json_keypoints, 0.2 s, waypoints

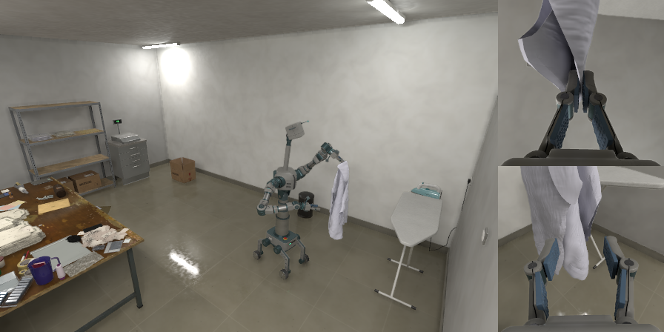R 518 -115 999, 58 80 -16, 81 -59 -1, 55. L 605 107 1421, 79 23 -57, -27 96 2, 2. Base. Camera 1698 -2050 2205, -70 63 -34, 67 74 0
{"right": {"points": [448.8, -210.7, 1018.3, 487.8, -92.8, 998.9, 548.3, -136.5, 998.3]}, "left": {"points": [510.0, 79.3, 1489.0, 601.7, 117.8, 1420.9, 607.7, 96.5, 1420.5]}, "base": [0.0, 0.0, 0.000]}

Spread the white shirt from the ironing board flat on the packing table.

{"right": {"points": [454.1, -200.5, 984.9, 492.2, -82.7, 965.4, 551.1, -123.7, 964.8]}, "left": {"points": [516.9, 83.5, 1485.5, 612.8, 110.5, 1417.6, 616.1, 88.3, 1417.2]}, "base": [0.0, -0.1, 0.000]}
